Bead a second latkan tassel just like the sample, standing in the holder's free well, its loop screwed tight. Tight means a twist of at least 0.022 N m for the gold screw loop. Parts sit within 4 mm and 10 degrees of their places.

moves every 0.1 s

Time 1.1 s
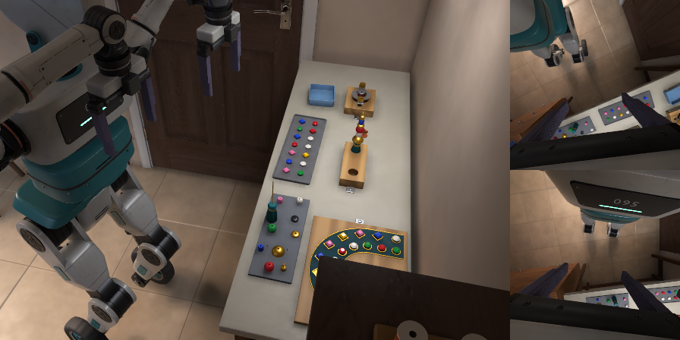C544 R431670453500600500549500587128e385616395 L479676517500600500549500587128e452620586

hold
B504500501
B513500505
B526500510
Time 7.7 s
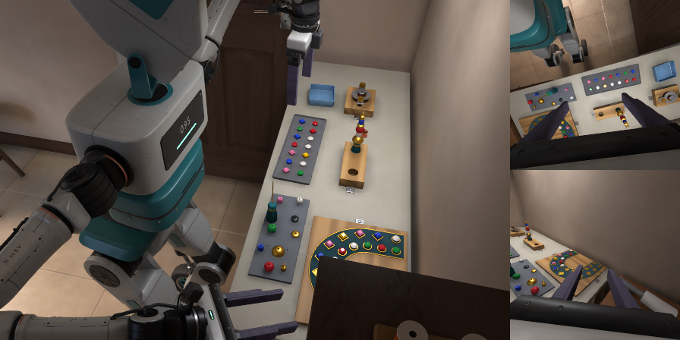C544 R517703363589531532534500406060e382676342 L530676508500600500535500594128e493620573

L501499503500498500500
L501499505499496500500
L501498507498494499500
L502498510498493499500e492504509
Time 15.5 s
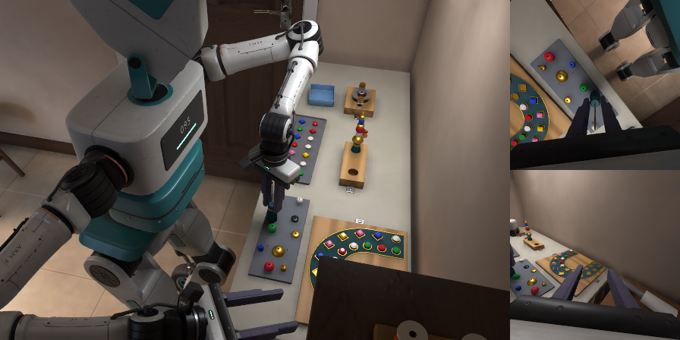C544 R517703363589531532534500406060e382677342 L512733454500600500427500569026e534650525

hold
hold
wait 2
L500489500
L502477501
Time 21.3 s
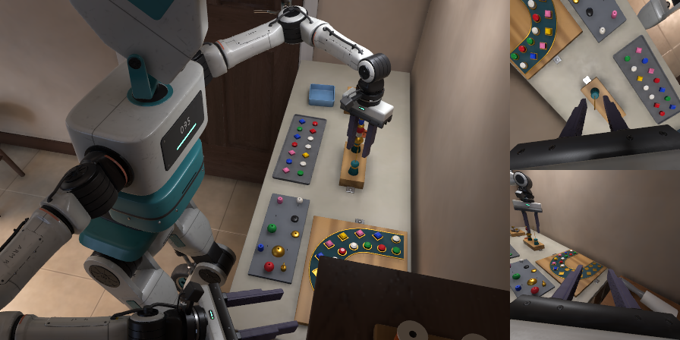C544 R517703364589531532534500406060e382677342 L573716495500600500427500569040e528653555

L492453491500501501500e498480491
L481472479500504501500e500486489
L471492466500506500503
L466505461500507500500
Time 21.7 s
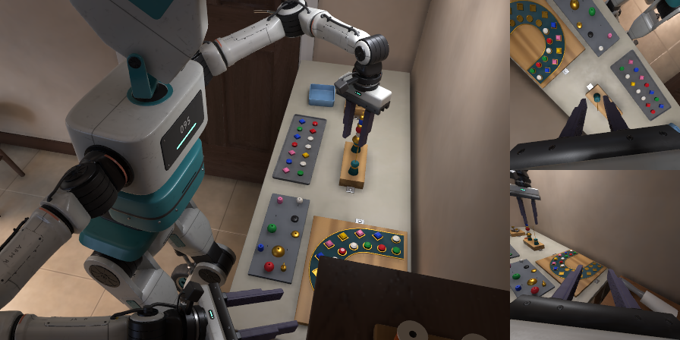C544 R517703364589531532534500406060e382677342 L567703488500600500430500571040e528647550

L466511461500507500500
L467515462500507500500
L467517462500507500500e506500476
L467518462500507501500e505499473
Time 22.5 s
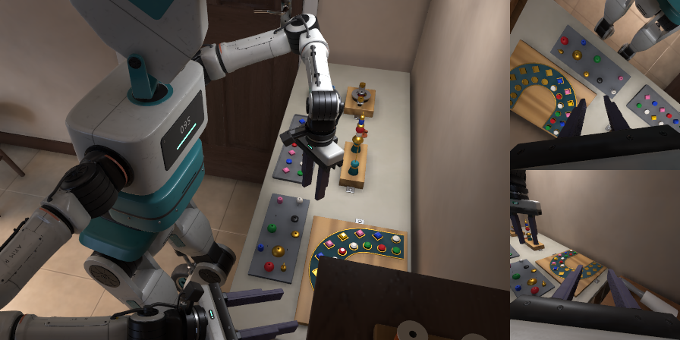C544 R517703364589531532534500406060e382677342 L536717451500600500448500585043e533647526

L468518462500507500500
L468517462499507501500
L468518463499506501500e495506462
L472525468499505500500e494508465
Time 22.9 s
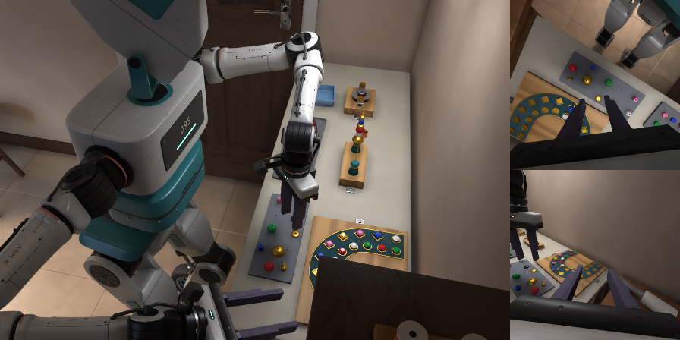C544 R517703364589531532534500406060e382677342 L522725434500600501457499590046e532650508

L478532475499505500500
L488531486499503500500
L497524495
L500513500
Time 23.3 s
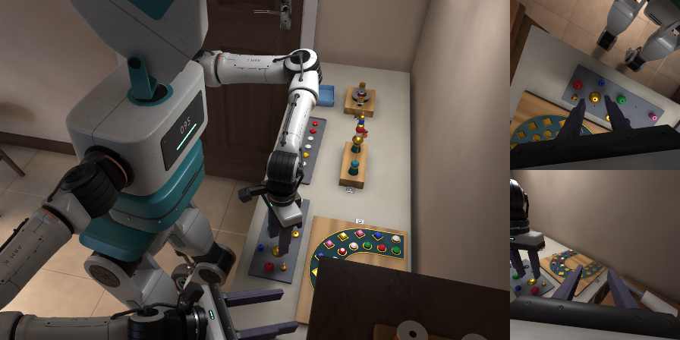C544 R517703363589531532534500406060e382677342 L516738427500600500461500592046e531657499

hold
hold
hold
L500507500
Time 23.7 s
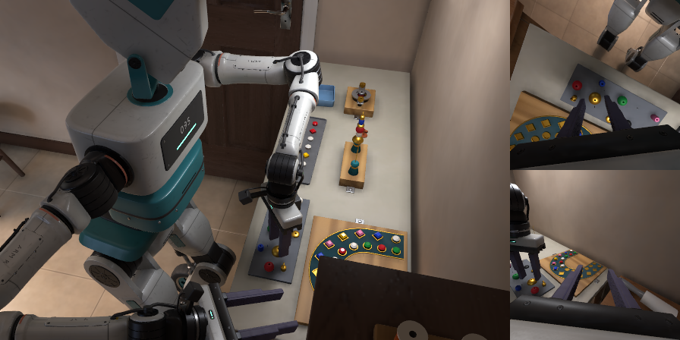C544 R517703363589531532534500406060e382677342 L516739427500600500461500592046e531657500

L500514500
L500514500
L501509500
L500505500
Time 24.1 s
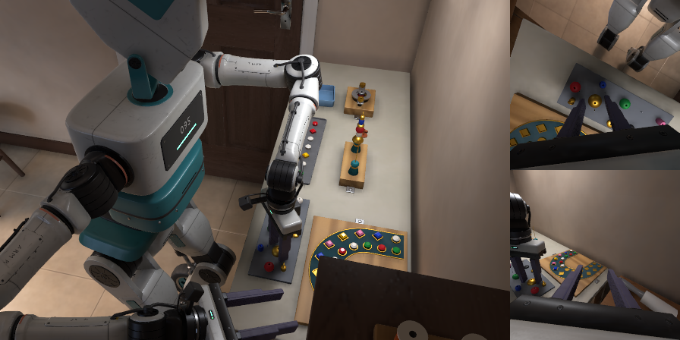C544 R517703363589531532534500406060e382677342 L516744427500600500461500592046e531660499

hold
hold
L500499500500500500484
hold
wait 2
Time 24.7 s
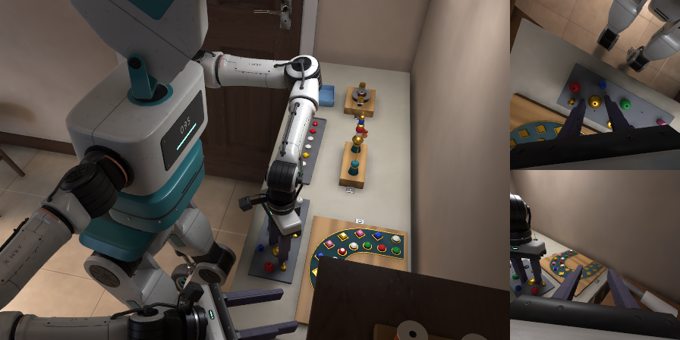C544 R517703363589531532534500406060e382677342 L516744427500600500461500592036e531660499

hold
hold
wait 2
L500488500
L501475502
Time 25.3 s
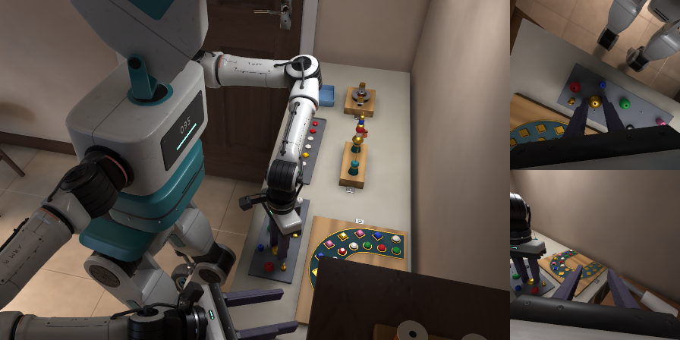C544 R517703363589531532534500406060e382677342 L516742427500600500461500592033e531659499

L507465509500499500500e500479512
L515462517501497500500
L523467526500495500500
L529476534500494500500
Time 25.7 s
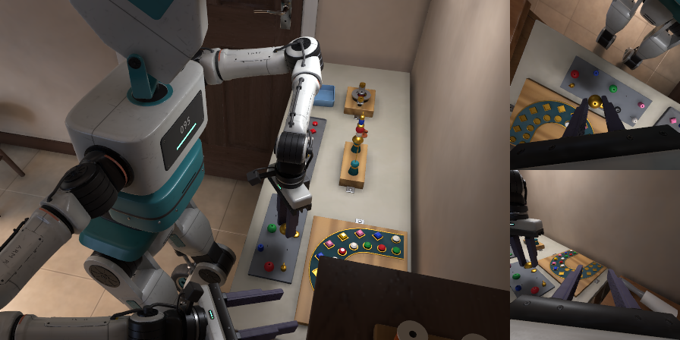C544 R517703363589531532534500406060e382677342 L522727434500600500457501590033e532651509

L532480538501493500500
L532481537501493500500e501492538
L533481537500493500500e499492537
L532481538500493500500e498495535
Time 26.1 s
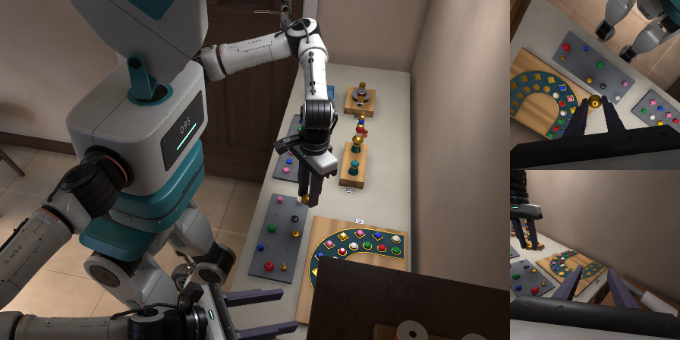C544 R517703363589531532534500406060e382677342 L536718451500600499448501585033e533648527

L532481537501493500500e496495532
L532481537501494500500
L532481537501494500500
L533481537500493500500
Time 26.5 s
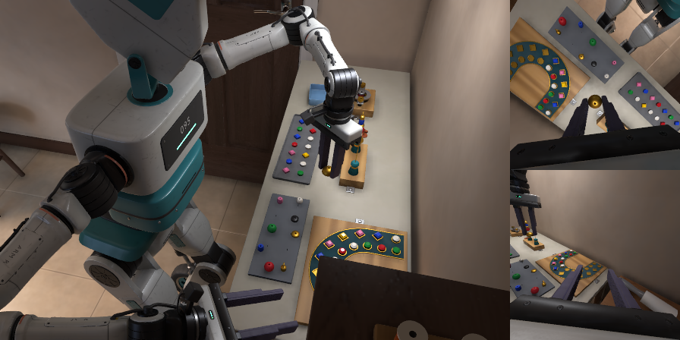C544 R517703363589531532534500406060e382677342 L550710468500600500440500580033e531647541

L533483537500493500500
L533486538501493500500
L533490538501493500500e494498516
L532494537501494499500
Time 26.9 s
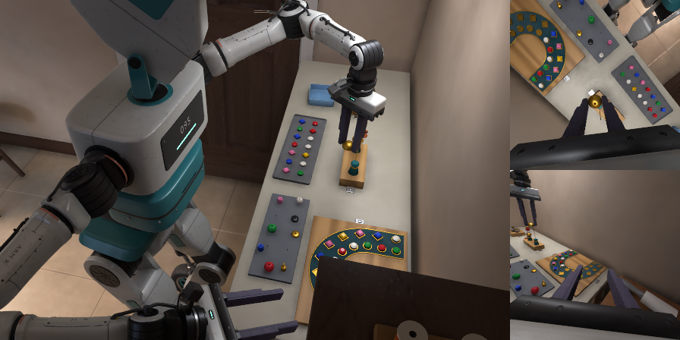C544 R517703364589531532534500406060e382677342 L563704483499600500432500573033e528647550

L526497530500495499500
L518499521500496500500
L509500510
hold
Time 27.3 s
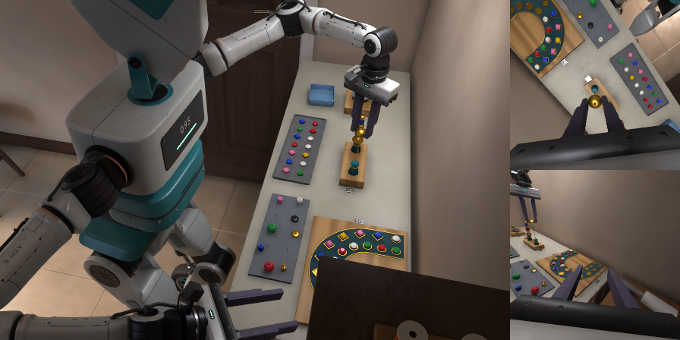C544 R517703364589531532534500406060e382677342 L573703495499600499427500569033e527648553

L500500500501500499500
hold
L500501499
L500507499
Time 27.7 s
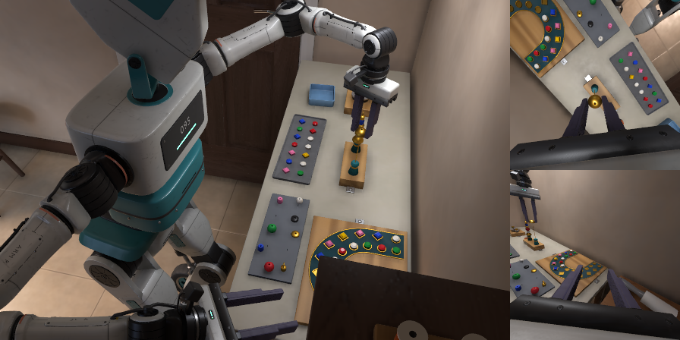C544 R517703364589531532534500406060e382677342 L573703495500600500427500569033e527648553

L500513499
L500513500
L500511500
L500513500
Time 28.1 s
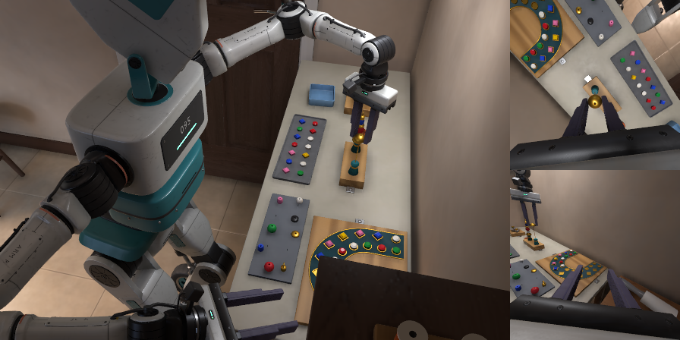C544 R517703364589531532534500406060e382677342 L573708495500600500427500569033e528650554

L500518500
L500525500
L500531500e501509503
L500532500e501510503
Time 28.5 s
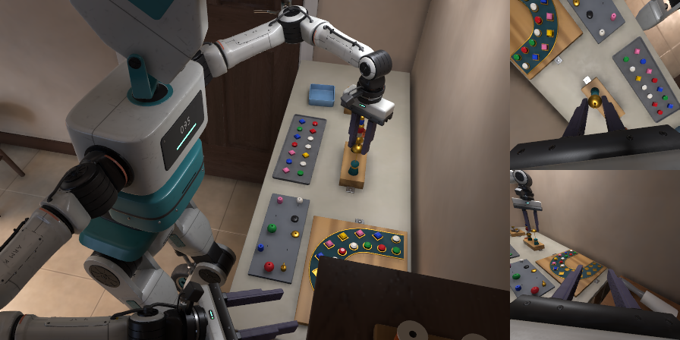C544 R517703364589531532534500406060e382677342 L573719495500600500427500569033e528654555

L500529500e502510501
L501521500
L500513500
hold
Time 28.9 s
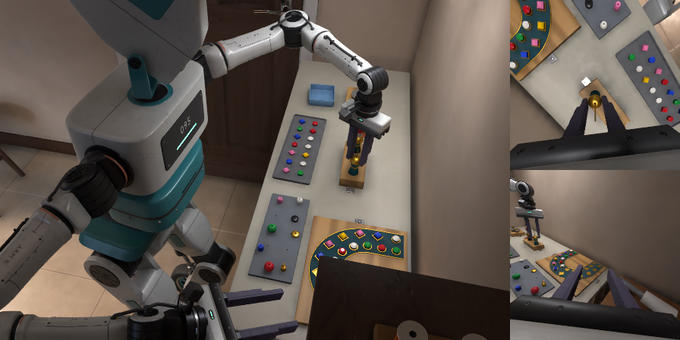C544 R517703363589531532534500406060e382677342 L573728495500600500427500569033e529658555

L500501500
hold
hold
L500500500500500500511
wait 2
